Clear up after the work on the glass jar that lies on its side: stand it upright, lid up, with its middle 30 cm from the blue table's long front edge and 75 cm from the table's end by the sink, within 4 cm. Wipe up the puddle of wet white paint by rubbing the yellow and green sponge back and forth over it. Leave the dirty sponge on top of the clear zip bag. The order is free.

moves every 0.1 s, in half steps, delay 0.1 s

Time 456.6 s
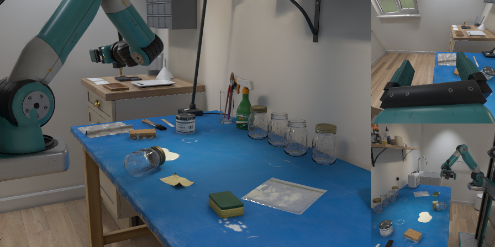C515 R433535615447507584583485554094e446484530

hold
R502506498494500497500
R506516497485498490500
R513528493474494483500
R519542490463490475500
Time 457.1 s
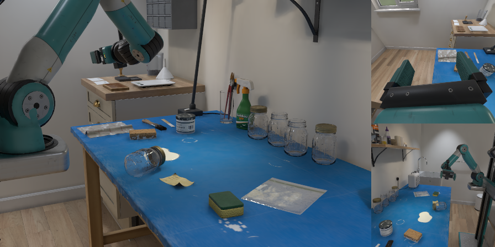C515 R434538615446516583582486556094e445483529

R524554485455486469500
R526562481454478464500
R531568477456470463500
R535572476460462463500
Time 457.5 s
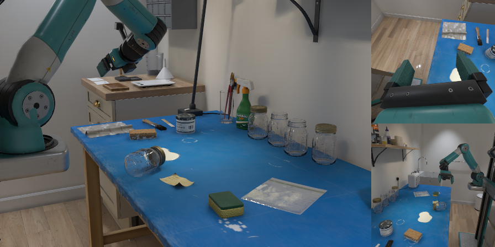C515 R439550611444553564570488571094e444481527

R537576474466454466500
R537574472473448469500
R537574472479442469500
R537572474485438474500
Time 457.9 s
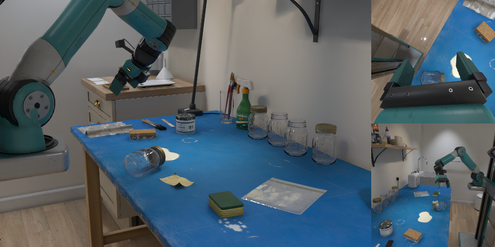C515 R447566606445579528538493592094e449489535

R535568476492436481500
R535566476496436485500
R535562478497434488500
R535560480497434492500
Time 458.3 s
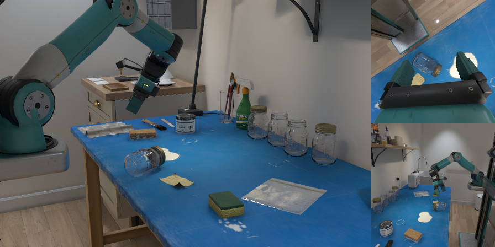C515 R455581600450587498489496599094e454500543

R530556481499436494500
R528550483498438496500
R526540485498444496500
R524538487498452498500
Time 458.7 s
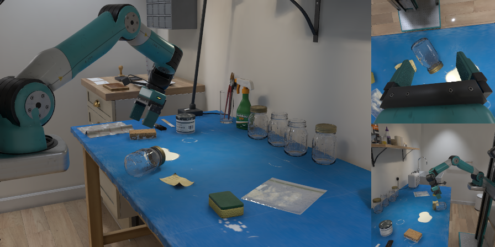C515 R462592596460588475445499584094e455510550

R517530490500460498500
R517524494500466498500
R511516495500472498500
R508512497500482498500
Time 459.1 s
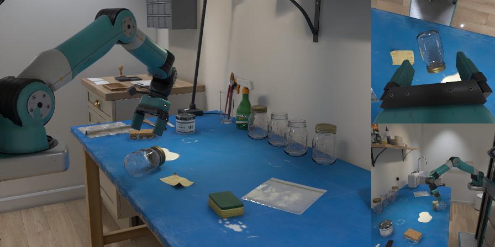C515 R466599594470588465423499564094e452512554

R504506498500490498500
hold
hold
R500504498
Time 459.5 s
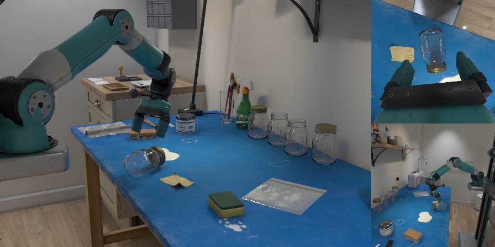C515 R467600594473589463419500559094e450513555

R498520496
R497542494500498500500
R497562492
R495572489500498500500
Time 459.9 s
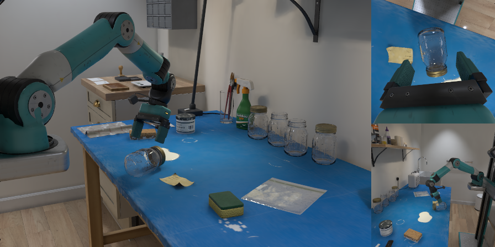C515 R466606593473589462419500558094e450515556

R495566491
R497550494
R498540496
R498532498
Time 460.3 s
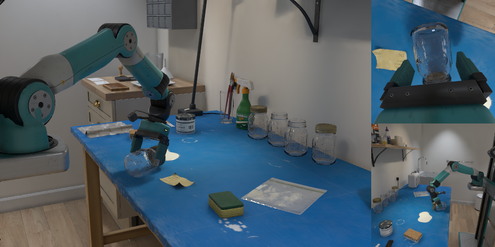C515 R466619591473588462418500558094e451522559

R498518500
R500504500
hold
R500500500500500500460
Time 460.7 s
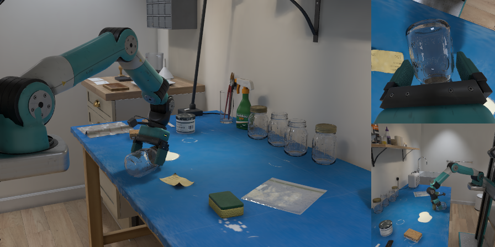C515 R465623591473589462418500558094e452525560

R500500500500500500460
R500500500500500500460
R500498500500500500460
R500498500500500500490
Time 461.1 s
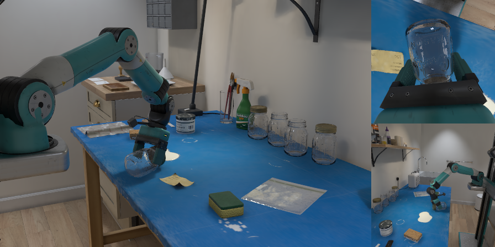C515 R465623591473589462418500558078e452525560

R500498500500500500490
R500498500500500500490
hold
hold
